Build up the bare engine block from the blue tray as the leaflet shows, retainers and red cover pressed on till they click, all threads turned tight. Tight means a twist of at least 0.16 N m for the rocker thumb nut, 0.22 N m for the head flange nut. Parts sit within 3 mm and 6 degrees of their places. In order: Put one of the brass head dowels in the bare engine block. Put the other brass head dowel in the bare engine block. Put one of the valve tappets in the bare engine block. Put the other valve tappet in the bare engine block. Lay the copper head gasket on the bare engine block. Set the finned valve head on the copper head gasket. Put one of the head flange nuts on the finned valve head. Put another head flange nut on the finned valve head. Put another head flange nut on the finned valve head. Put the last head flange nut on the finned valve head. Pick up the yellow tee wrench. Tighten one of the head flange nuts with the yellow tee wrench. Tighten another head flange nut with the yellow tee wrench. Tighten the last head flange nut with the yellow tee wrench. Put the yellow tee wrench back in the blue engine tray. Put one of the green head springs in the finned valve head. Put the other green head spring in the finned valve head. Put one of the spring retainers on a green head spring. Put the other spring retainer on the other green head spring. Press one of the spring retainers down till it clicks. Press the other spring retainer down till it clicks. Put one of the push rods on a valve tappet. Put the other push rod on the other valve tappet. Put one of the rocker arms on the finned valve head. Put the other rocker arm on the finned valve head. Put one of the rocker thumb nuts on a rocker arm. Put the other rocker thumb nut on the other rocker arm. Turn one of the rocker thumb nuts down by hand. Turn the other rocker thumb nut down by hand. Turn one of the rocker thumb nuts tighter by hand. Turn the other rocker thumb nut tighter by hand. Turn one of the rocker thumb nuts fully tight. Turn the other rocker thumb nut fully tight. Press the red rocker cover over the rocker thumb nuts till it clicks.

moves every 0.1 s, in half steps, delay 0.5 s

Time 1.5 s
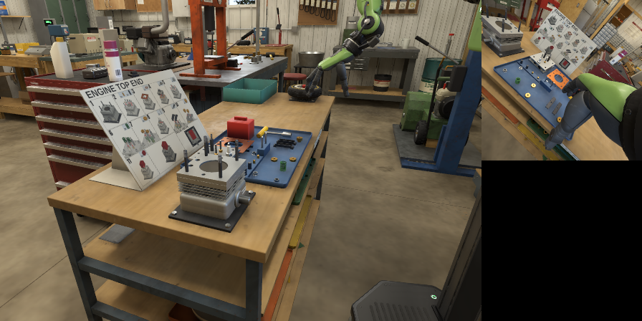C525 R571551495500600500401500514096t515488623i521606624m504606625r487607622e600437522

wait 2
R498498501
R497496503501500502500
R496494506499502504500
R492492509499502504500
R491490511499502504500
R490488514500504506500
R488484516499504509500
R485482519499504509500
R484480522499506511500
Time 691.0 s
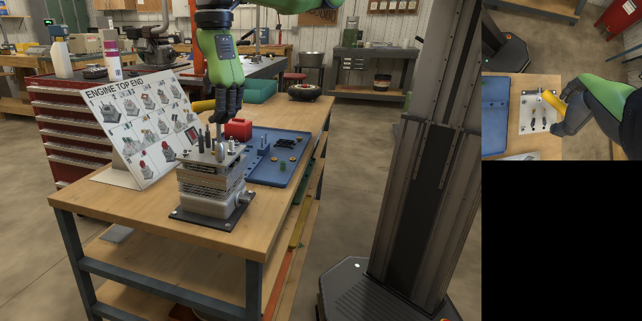C525 R489534395466581548548558434059t515510624i521584625m504584626r488584622e544481433

R500494500
R500488500
R500476500
R500466500
R499458498499504503500
R499456498497510503500
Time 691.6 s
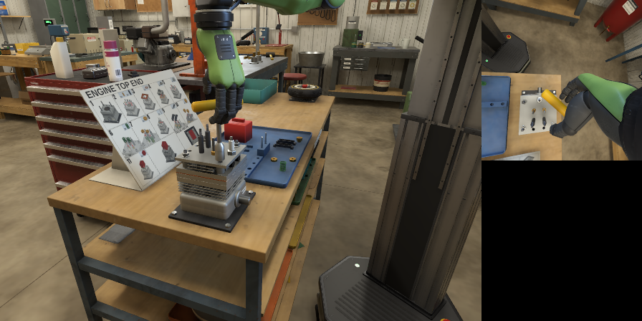C525 R489534395466581548548558434060t515509624i521584625m504585626r488585621e544481433

R499468498496518506500
R499484496494526506500
R499498496492532507500
R499502496490534509500
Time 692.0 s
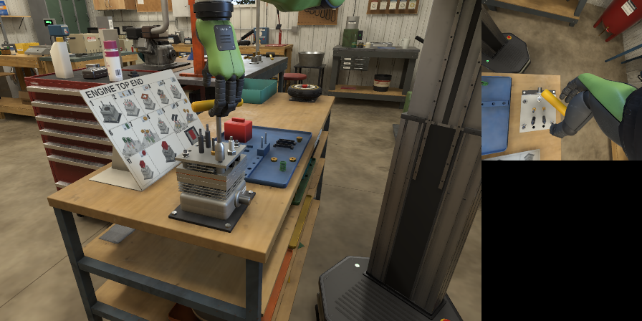C525 R489529395466581548547558434060t515509624i521584625m504585626r488585621e544481432

R499504496488534508500
R499504496488534508500
R500504494486534509500
R500504494485534507500
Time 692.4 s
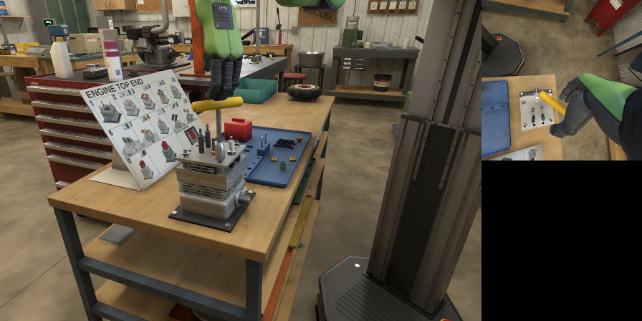C525 R489523395470582549534557425060t515509624i521584625m504585626r488585621e545483433

R500502494485534507500
R501500496485534505500
R503500495485534505500
R503500495483532505500
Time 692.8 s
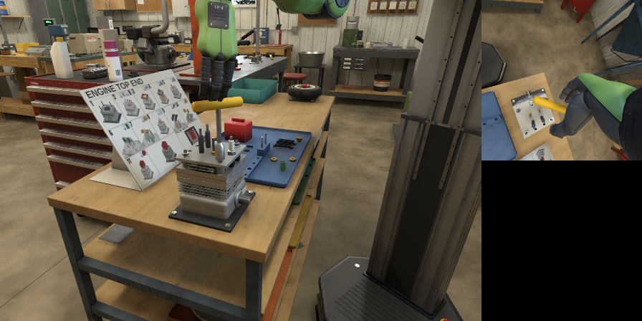C525 R489524394477584549513553416060t515509624i521584625m504585626r488585621e546486435

R500498494483532505500
R501498496482532504500
R503496495482532504500
R503496495480532502500
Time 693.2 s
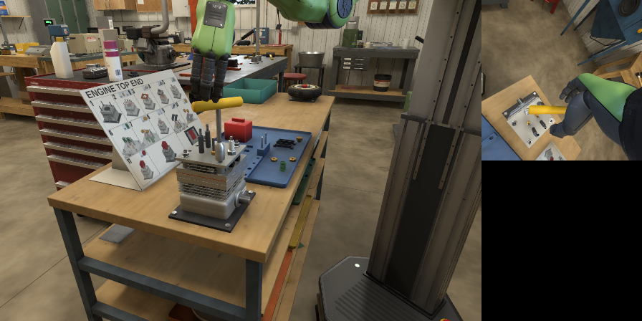C525 R489525392484588544489543410060t515509624i521584625m504585626r488585621e549491437

R503494495480532502500
R503492495480530502500
R503492497479530500500
R503490497479530500500
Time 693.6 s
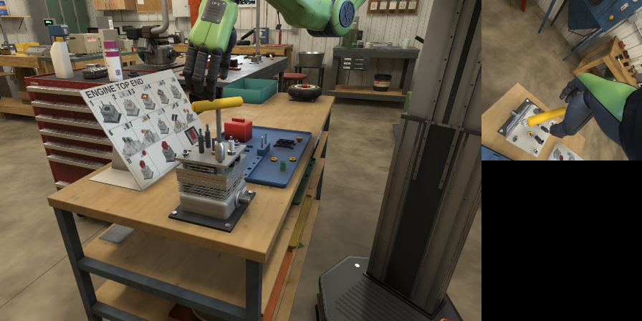C525 R490524391491593536465531411060t515509624i521584625m504585626r488585621e551496439

R503490497477530501500
R503488497477528501500
R503492497481522500500
R501492497487516498500
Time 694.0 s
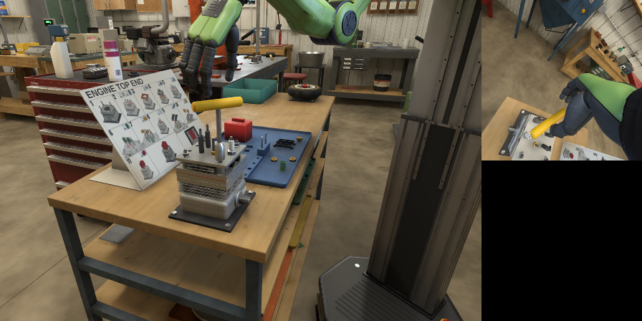C525 R490523389497597523445517418060t515509624i521584625m504585626r488585621e554500442

R502496499493508498500
hold
R500500500500500500500
R500500500
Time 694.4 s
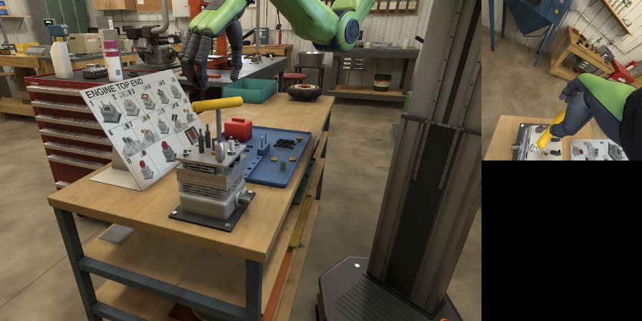C525 R491521388500600504427503432060t515509624i521584625m504585626r488585621e558505445

Ri500501500
Rt516508501i500510499m500504501
Rt542529495i502528494m500516501r499511500
Rt553552479i504544483m500540496r498527498
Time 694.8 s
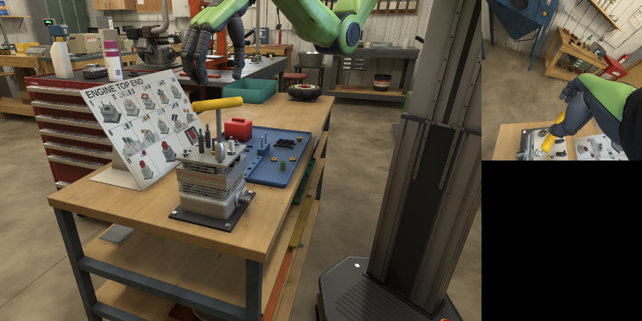C525 R492520387501600500423500436060t515509624i521584625m504585626r488585621e558506445

Rt536568461i505544475m500553484r496543488
Rt498568455i503526483m500543481r496545478
Rt483544469m501522485r497529481
Rt487516490i500505495m501510491r499508493
Rt499498503i497493507m500498501
Rt497486510i491464523m499464518r500477514
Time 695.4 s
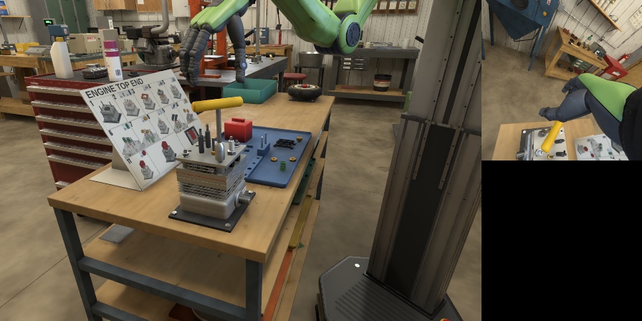C525 R492520388501600500423500436058t558536619i523613619m504605627r487598622e558506445

Rt488473512i491430527m500414507r504428512
Rt475462506i496422514m502408469r507407477
Rt468459495i500447501m502440453r506432450
Rt477472492i500476497r503475455
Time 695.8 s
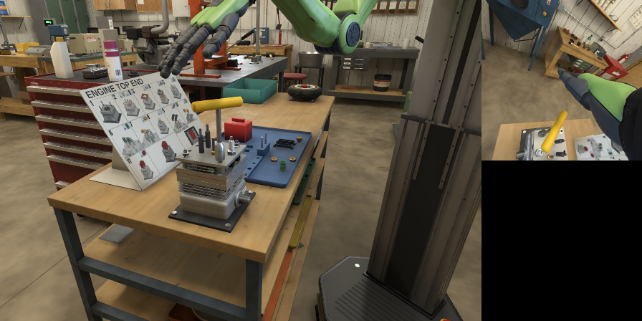C525 R492520388501600500423500436027t560602575i526640601m505648607r483641601e558506445

Rt488485495i500496499
Ri500497499m500499494r500500494
Rt498498499i500496499
Ri500496499
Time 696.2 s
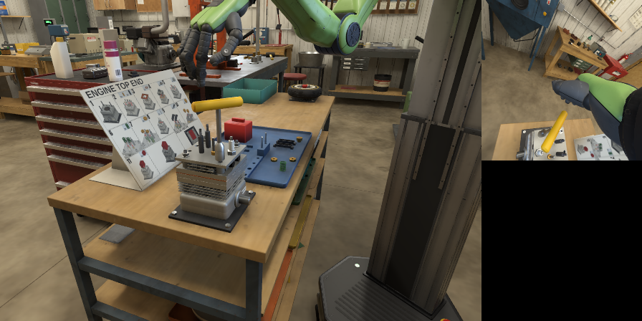C525 R492520388501600500423501436000t546575588i517575629m504563611r487565612e558506445

Rt498498499
hold
Rt499499500
hold
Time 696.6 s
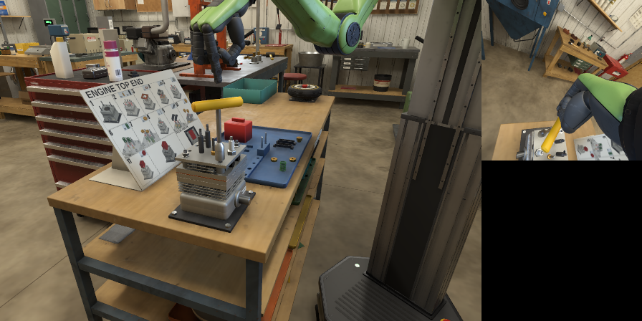C525 R492520388501600500423500436000t524547581i517551626m506543577r490540567e558506445

hold
R498508501
R496518499
R496532501500502500500
R496542501
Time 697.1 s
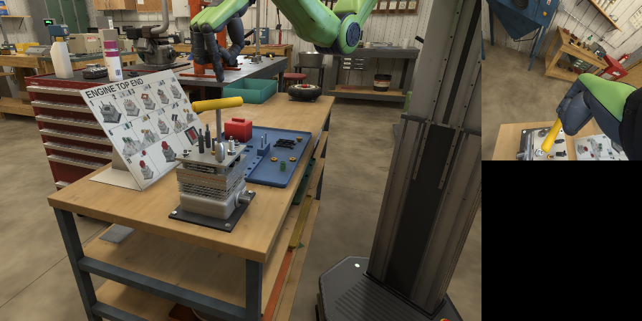C525 R492520388501600500423500436000t521544580i517547624m506543575r490540566e558506445

R498546501
R500542500
R500530500
R498518501
R489506499498502501500
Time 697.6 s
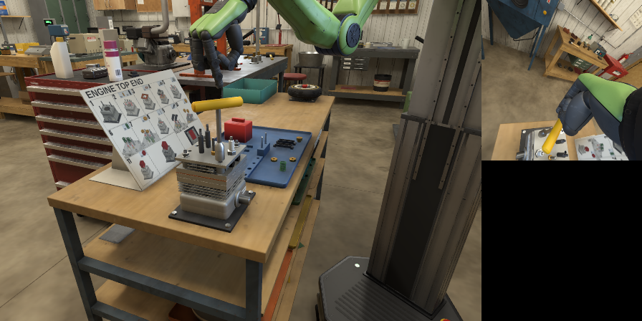C525 R491525388501600500423501437000t521544580i517547624m506543575r490540566e559507447

R478502503498506501500
R465500515500510500500
R459500530500514500500
R470498543500518500500
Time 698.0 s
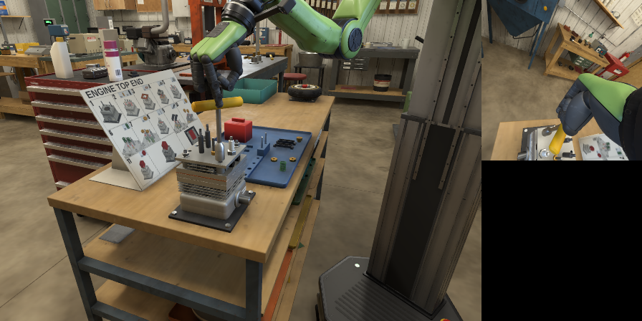C525 R491533388501600500422501437000t521544580i517547624m506543575r490540566e561509448

R486500555500516500500
R509500556500514500500i500501500
R528500550500508500500
R543500535i500502501
